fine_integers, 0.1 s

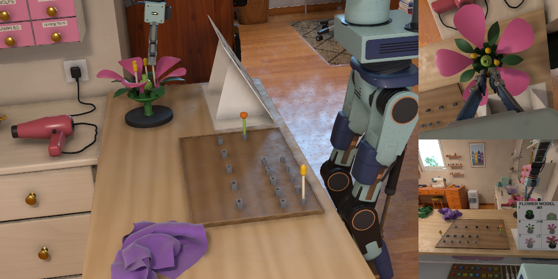R 691 -90 987, 15 0 -99, 1 -100 0, 12. Base. Camera 650 1708 1527, -6 -90 -42, -99 10 -7
69142,-9027,98671,31302,84,2427,1234,0,0,0

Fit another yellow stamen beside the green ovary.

69142,-9027,98071,31305,85,2456,657,-10,-6,0
